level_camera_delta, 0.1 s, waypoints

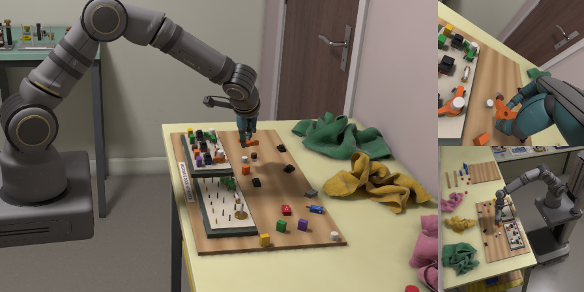R 91 586 1281, 0 100 0, 39 0 92, 9, tips 13 25 104, 12 56 105, 5 37 53. Base. Camera 676, 2 43 90, 100 -4 0

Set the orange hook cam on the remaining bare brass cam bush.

R501500444500470500491t501510498i502491498m500500500 B500500500
